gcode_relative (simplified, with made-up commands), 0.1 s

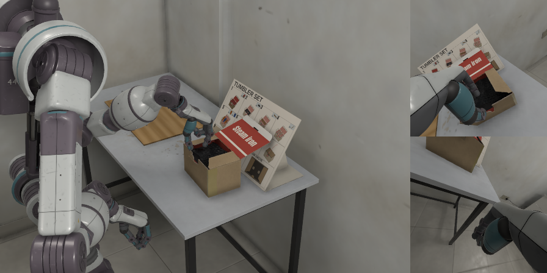R 170 -195 683, 1 -1 -100, 90 -43 1, 0, tips 18 56 148, 33 61 154, 5 65 155. L 491 -68 907, -7 -1 -100, -100 4 7, 22, tips 21 -28 153, 22 -87 154, 9 -55 93. Base. Camera -301 -1492 1926, 43 74 -52, 86 -51 -1

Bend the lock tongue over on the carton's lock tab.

T1 M100 (middle) -1.0 0.5 0.7
T2 G91 G1 X-0.4 Y0.3 Z-0.5 A0.1 B-0.3 C0.0 S21.8
